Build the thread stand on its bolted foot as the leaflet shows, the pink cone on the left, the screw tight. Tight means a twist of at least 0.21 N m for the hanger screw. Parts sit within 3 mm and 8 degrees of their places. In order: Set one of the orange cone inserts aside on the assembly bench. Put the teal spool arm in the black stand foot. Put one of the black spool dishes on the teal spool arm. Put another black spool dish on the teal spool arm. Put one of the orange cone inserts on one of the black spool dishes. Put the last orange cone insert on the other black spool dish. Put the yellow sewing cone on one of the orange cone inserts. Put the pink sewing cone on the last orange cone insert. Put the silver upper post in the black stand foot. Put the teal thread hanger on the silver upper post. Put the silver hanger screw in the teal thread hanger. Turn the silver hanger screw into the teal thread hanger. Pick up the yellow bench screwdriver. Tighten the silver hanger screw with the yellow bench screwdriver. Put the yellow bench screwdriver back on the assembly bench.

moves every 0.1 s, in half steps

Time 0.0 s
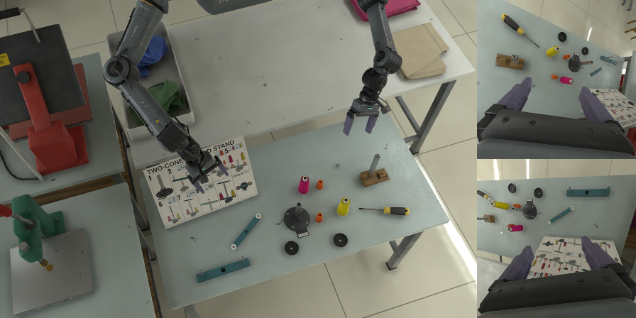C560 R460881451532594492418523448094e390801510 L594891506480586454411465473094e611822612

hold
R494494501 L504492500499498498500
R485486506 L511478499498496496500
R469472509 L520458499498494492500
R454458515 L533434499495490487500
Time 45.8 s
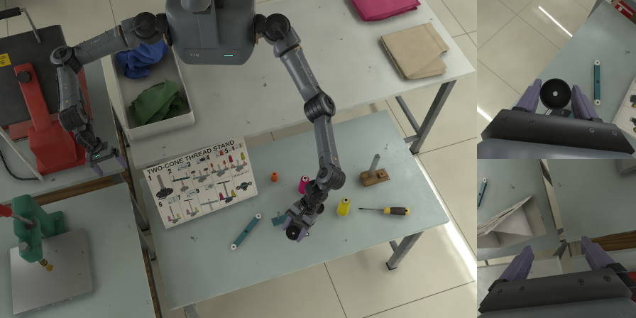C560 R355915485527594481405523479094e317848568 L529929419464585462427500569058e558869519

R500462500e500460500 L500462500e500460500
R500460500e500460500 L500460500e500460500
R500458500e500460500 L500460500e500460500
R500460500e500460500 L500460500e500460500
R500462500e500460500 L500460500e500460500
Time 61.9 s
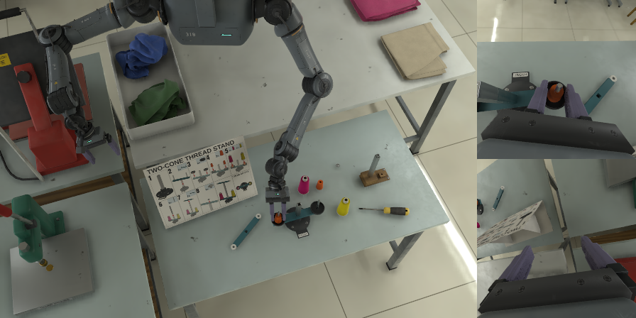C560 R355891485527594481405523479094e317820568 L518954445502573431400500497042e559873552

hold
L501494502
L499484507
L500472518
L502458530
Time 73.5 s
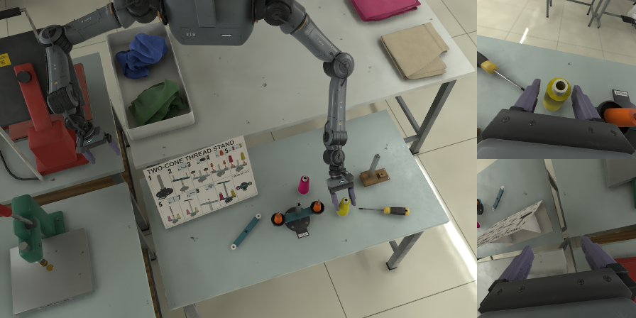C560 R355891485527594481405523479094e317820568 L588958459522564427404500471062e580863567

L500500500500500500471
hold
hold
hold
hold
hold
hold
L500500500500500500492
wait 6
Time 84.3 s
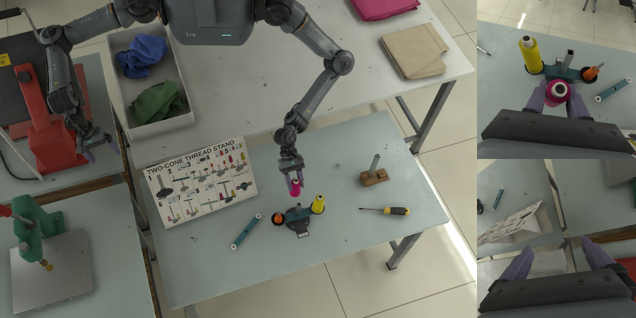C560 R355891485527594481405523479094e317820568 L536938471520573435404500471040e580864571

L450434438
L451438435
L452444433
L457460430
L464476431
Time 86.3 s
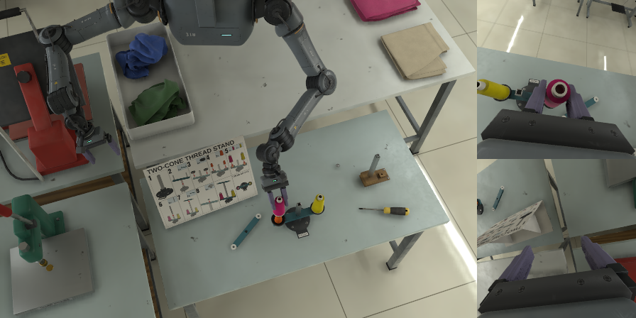C560 R355891485527594481405523479094e317820568 L519923444520573435404500471040e563871552

L502512499501500502500
L500516500
L500522500e495504503
L499528498498500501500e494504501
L500540500
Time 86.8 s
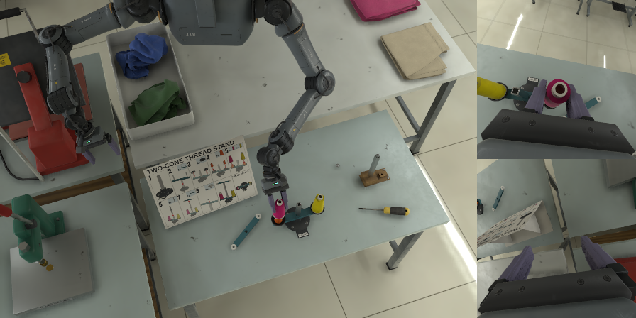C560 R355891485527594481405523479094e317820568 L519929444519573435404499471040e561872552

L500548500
L500554500
L498554501
L498544501
L500532500
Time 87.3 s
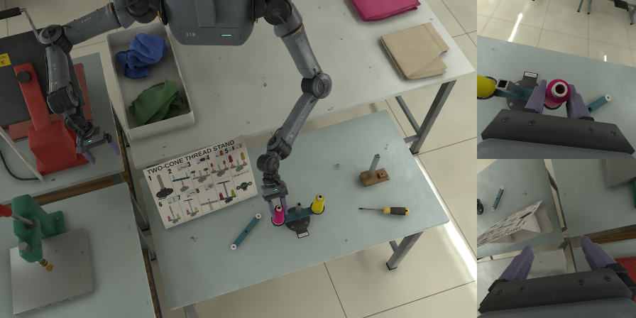C560 R355891485527594481405523479094e317820568 L519943444519573434404499471040e558873551

L500520500
L500510500
L500504500
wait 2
L501502502500500500516
hold
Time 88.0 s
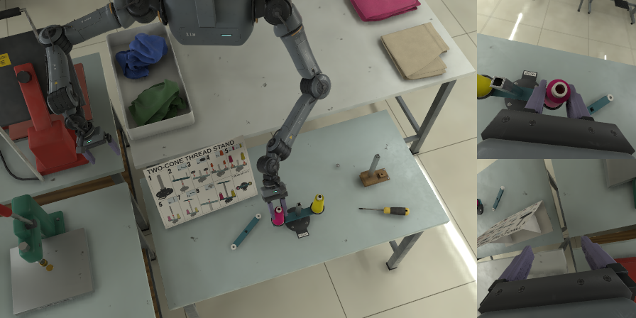C560 R355891485527594481405523479094e317820568 L519945444519573434404499471040e557874550

hold
hold
hold
hold
L499494503
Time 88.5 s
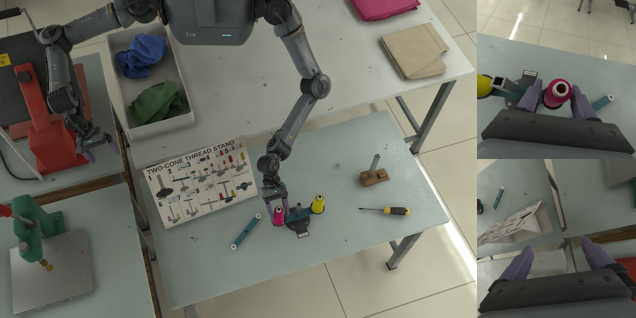C560 R355891485527594481405523479094e317820568 L519945444519573435404499471056e557874550

L497484511
L495466521
L491446531
L492436533e528494524
L494430528
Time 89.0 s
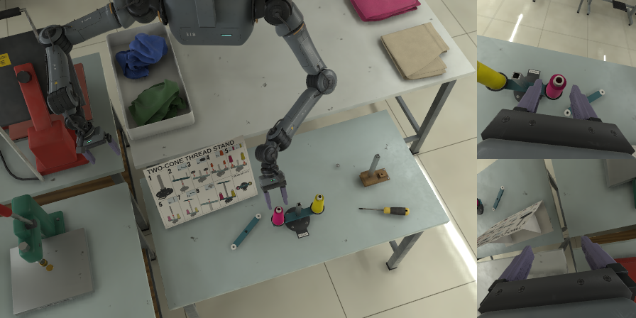C560 R356891485527594481405523479094e317820568 L518932451519573434404499471056e563872555

L507438521500494500482
L530454518499486498500
L552476523498476496500
L568494532500468496500
L578504538500464496500
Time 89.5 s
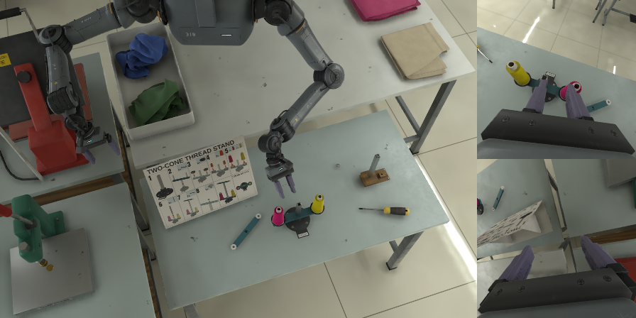C560 R355891485527594481405523479094e317820568 L530924459534572440412501452038e570869558

L583508538498462496500
L583508538498462496500
L581510539498462496500
L581510539498462496500
L581510539499462494500
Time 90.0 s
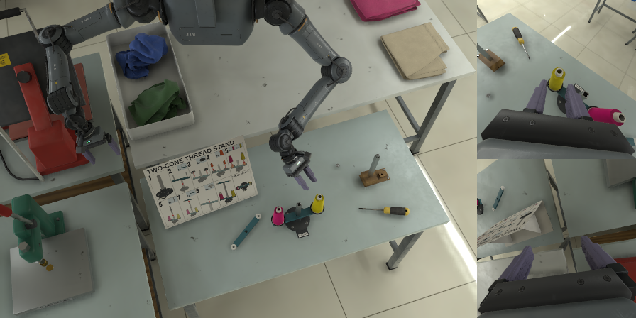C560 R355891485527594481405523479094e317820568 L553926470555570454435502424038e577864561

L580510538499462494500
L580510538498462496500
L580512538498462496500
L582514537500464496500
L580512533498464496500
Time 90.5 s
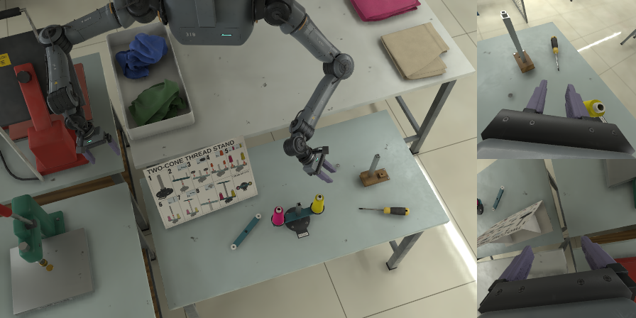C560 R355891485527594481405523479094e317820568 L575929480571567476466503406038e579863565

L578514534498462496500
L578516534500462496500
L578516534500462496500
L578514534497462495500
L577514532497464495500
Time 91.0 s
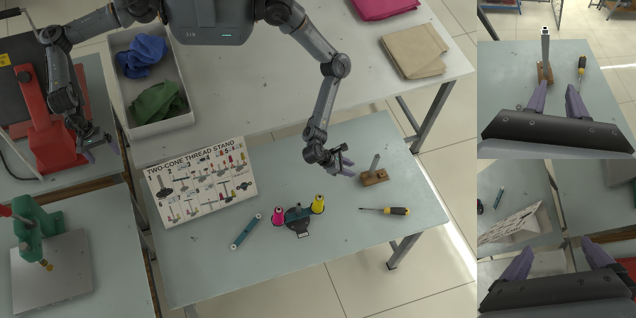C560 R355891485527594481405523479094e317820568 L597934490577564503502502400038e577866568

L575514531498464496500
L572514530498464496500
L558512526498470496500
L540508517499480498500
L522504511499490498500
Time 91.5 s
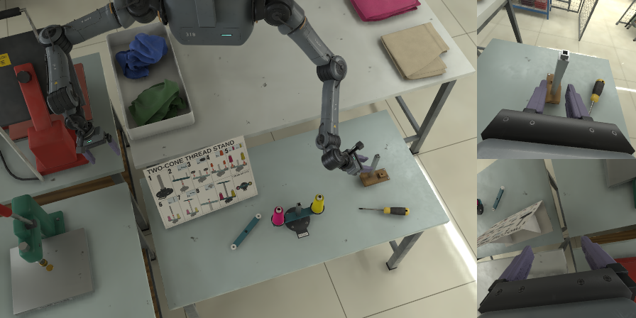C560 R356891485527594481405523479094e317820568 L613937497575562523529500404038e574869566

L507502505
hold
hold
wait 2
L507506501e492506493
L513514504
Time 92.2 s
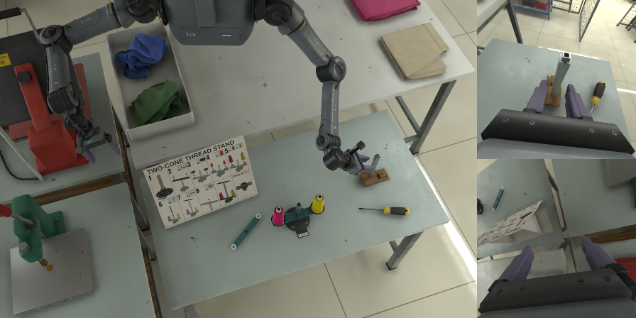C560 R356891485527594481405523479094e317820568 L614938497575562523529500404038e573869566

L519522506
L526526507503500501500
L523524506
R500500500 L518518504500500500500
L513514504
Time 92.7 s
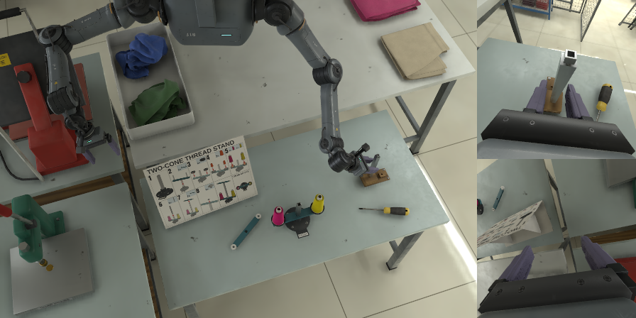C560 R356891485527594481405523479094e317820568 L620944499575562524529501404038e570872565

L508510503
hold
hold
L500500500500500500462
hold
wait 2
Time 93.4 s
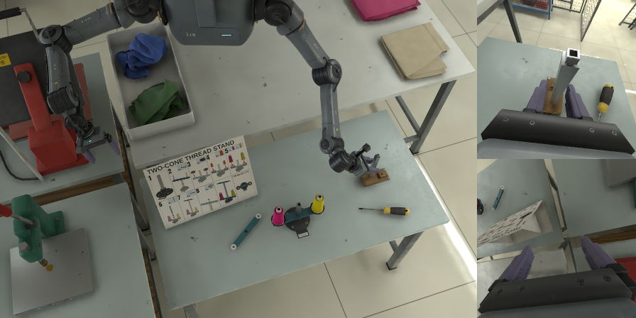C560 R356891485527594481405523479094e317820568 L621945499575562523529501404032e569872565

hold
hold
hold
hold
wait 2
L501494502
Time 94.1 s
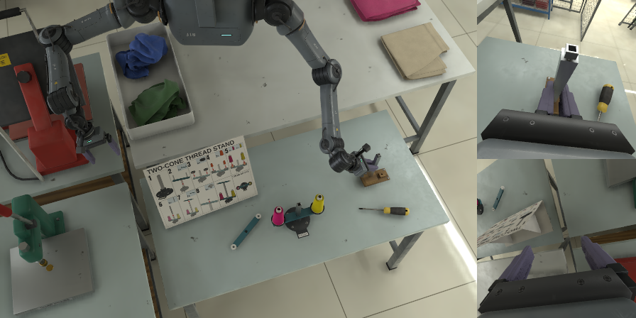C560 R356891485527594481405523479094e317820568 L621945499575562523529500404015e569872565

L501486502
L500478500
L500472500
L501464502
L501456502
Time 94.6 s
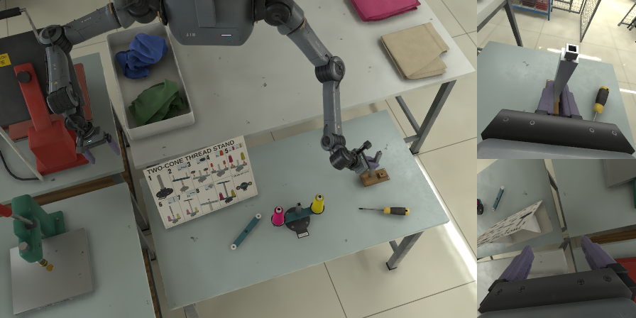C560 R355891485527594481405523479094e317820568 L621938499575562523529501404015e573870567

L499448498
L495444494500504500500
L480446488500512500500
L461454482503520501500
L445466472504528500500
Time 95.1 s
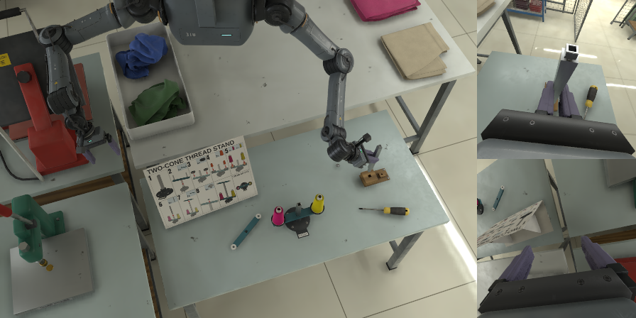C560 R356891485527594481405523479094e317820568 L616924497577562517520502402015e581864571

L435474466504534500500
L432478463504536503500
L430478464504536503500
L429478462504538500500
L431478461504538500500
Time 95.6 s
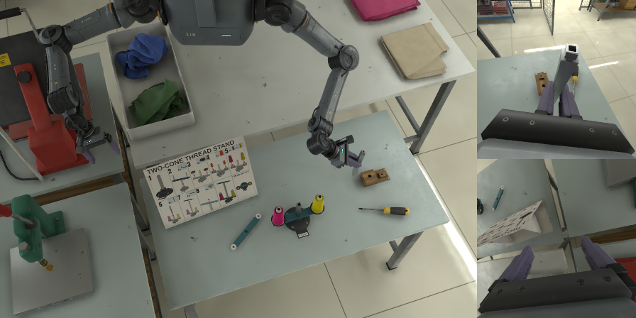C560 R355891485527594481405523479094e317820568 L597918487578562493486506401015e585859571

L431478461504536503500
L427478463504536503500
L426480466504538503500
L428478465504538503500
L428478465504538500500
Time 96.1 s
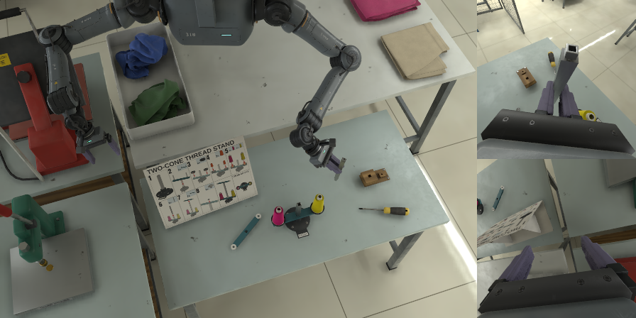C560 R356891485527594481405523479094e317820568 L577912477570564468452509413015e586857568

L425478464504538500500
L426480462504536503500
L426482462504536503500
L429484458504538503500
L433486453504538503500
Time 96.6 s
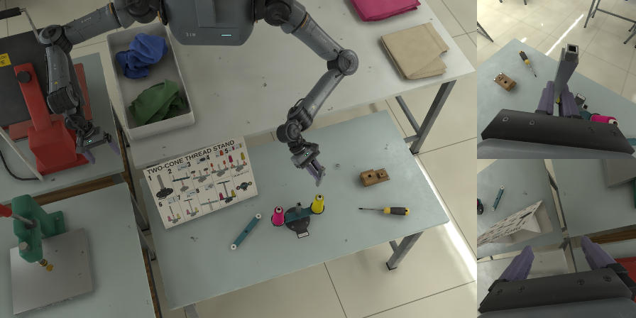C560 R355891485527594481405523479094e317820568 L556907466554567449424511436015e582860565

L436492450504536503500
L439496446503536501500e456540493
L443500446503536501500e451542496
L449504450503532501500e453538495
L464504460503524501500e464526491
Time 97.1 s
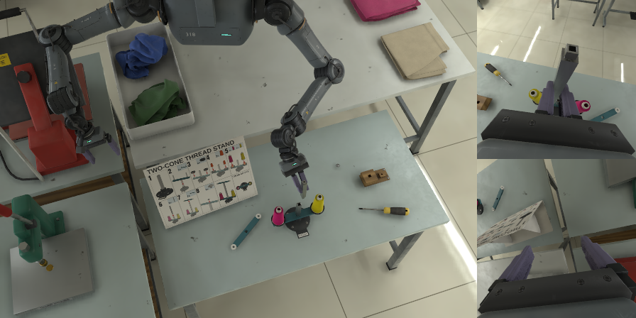C560 R355891485527594481405523479094e317820568 L540906452533570437407512465015e570871563

L477502473501516502500
L491500487500508500500
hold
hold
hold
L500500500
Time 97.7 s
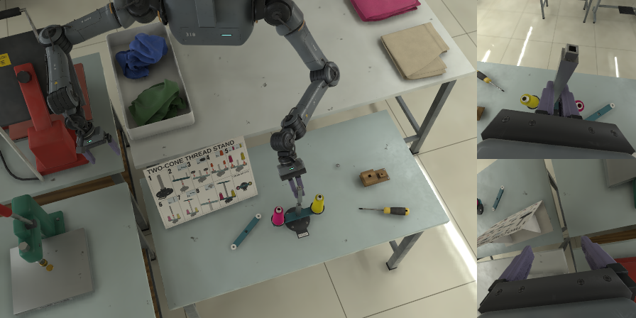C560 R356891485527594481405523479094e317820568 L537907448528570435405512472015e567873562

L500502500
L501506502498502501500
L502510504
L502510504497502499500
L501510502
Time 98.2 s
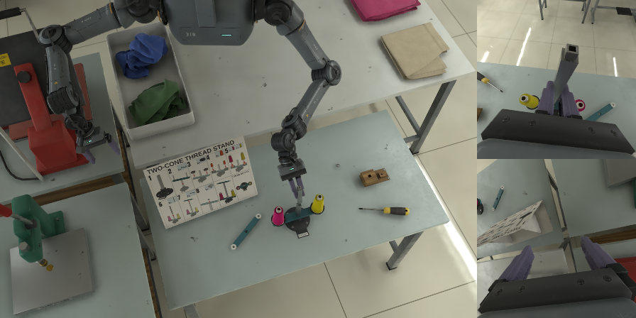C560 R356891485527594481405523479094e317820568 L537909449527569433404512473015e569872563

L501508502
L499506498
L495504496
L495500494
L495500491
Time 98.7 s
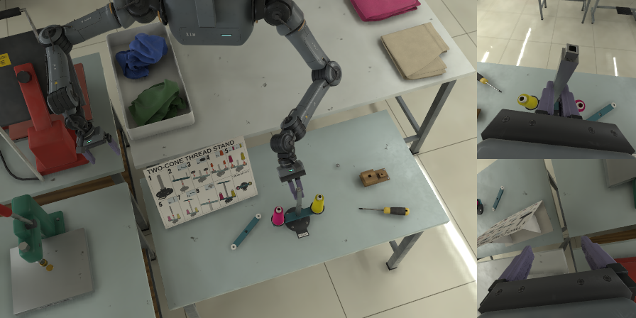C560 R356891485527594481405523479094e317820568 L537910448528569434405512473015e569871562

L496500493
L497502495
L501502502491500505500
L506500512482500509500
L510502520479502511500
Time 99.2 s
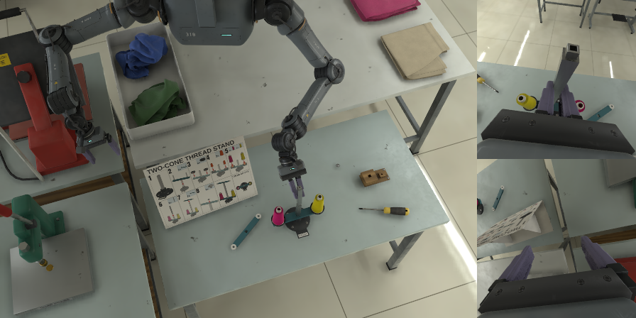C560 R356891485527594481405523479094e317820568 L538911450525565429404507472015e571870564

L511502521479502511500
L508506516484500508500
L506512508
L503516501
L500520500
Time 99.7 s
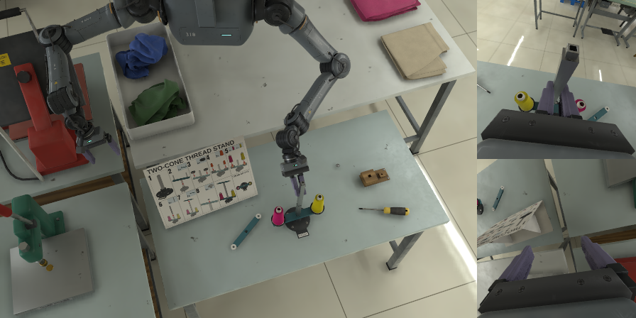C560 R355891485527594481405523479094e317820568 L539914452522560423404499472015e577867569

L500516500
L500510500
L500506500
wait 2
L500502500500500500516
hold
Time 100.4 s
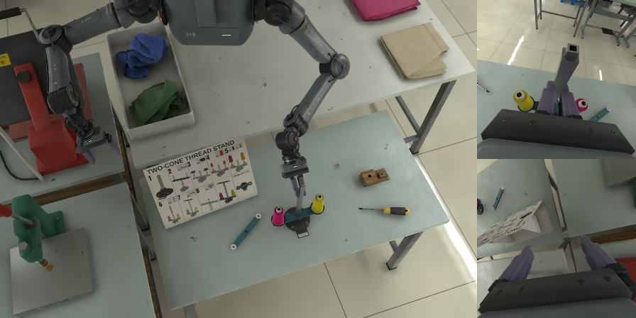C560 R356891485527594481405523479094e317820568 L539916452522560423404499472015e576867568

hold
hold
hold
hold
L498494505
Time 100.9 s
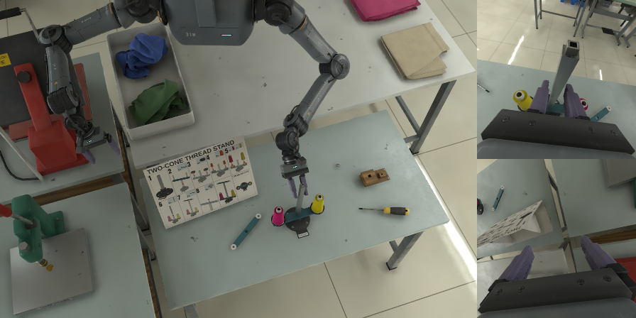C560 R356891485527594481405523479094e317820568 L539916452522560423404500472031e576867568

L496486513
L494474523
L491458531e517488516
L490450532e517486516
L486450525501504497500e516486510
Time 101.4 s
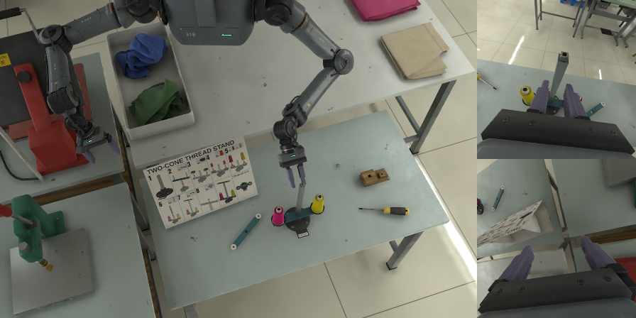C560 R356891485527594481405523479094e317820568 L537906460522560423404500473031e580864572

L478470518500510496500
L465502516501518493500
L451534514503526492500
L443556507503532492500
L441566499503534492500
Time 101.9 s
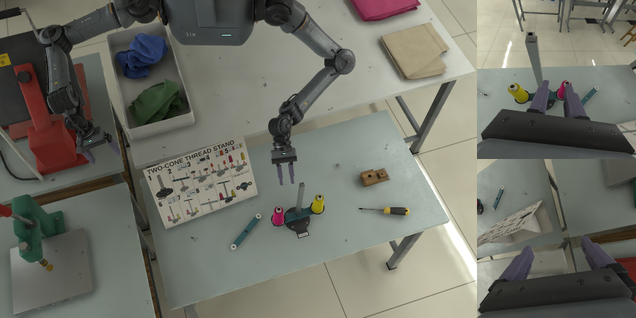C560 R356891485527594481405523479094e317820568 L525912463508560420400507495031e581863571

L440568493504536494500
L441566490504536495500
L443568486504536498500
L444568484504536500500
L445570485505536502500
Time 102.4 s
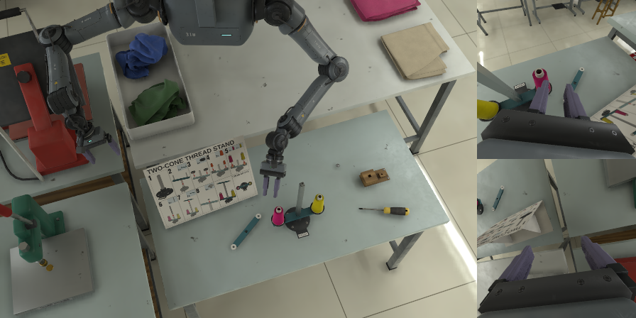C560 R356891485527594481405523479094e317820568 L509931459483563424405510529031e575868566

L448570482506536504500
L451572480505536506500
L455574478506534508500
L460576480506530508500
L471572483504524507500
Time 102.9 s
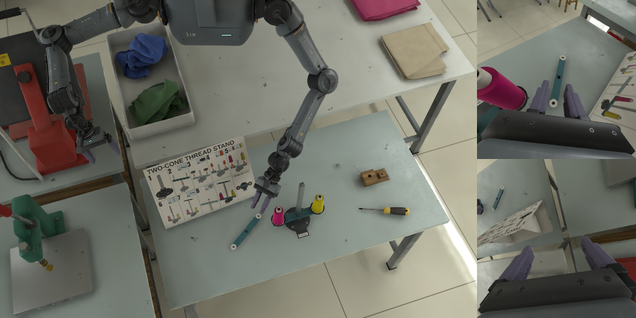C560 R356891485527594481405523479094e317820568 L496952453457564436418502557031e564872555

L481570489503516505500
L491558496
L497540499
L502522499
L503510501
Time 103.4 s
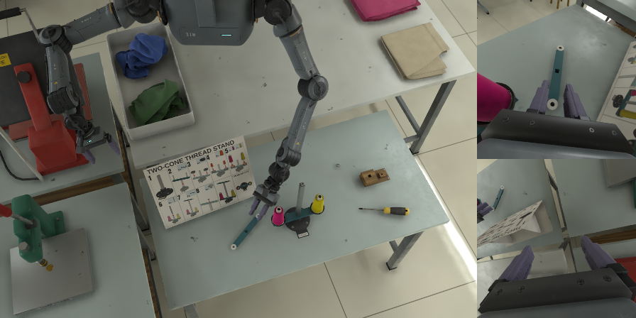C560 R356891485527594481405523479094e317820568 L494963452453564439421500561031e555875550

hold
hold
hold
hold
L499508498500502500500
L498518496
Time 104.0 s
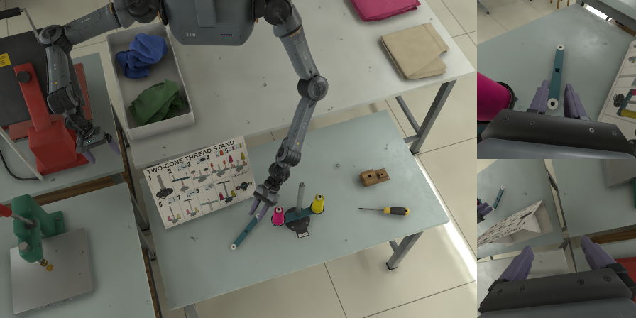C560 R356891485527594481405523479094e317820568 L495964452453564440421500562031e554875550

L496526493
L496530493
L495522496
L497514499
hold
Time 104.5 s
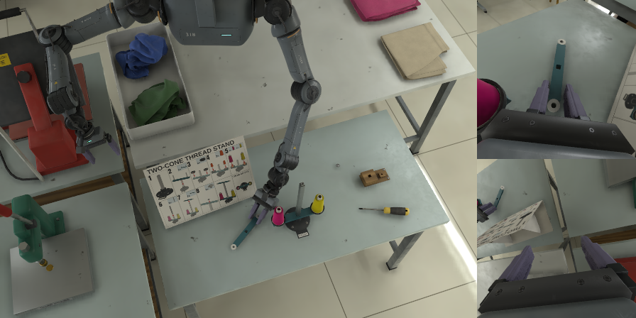C560 R355891485527594481405523479094e317820568 L494971451453564440421500562031e548876547

hold
L500500500500500500469
hold
hold
hold
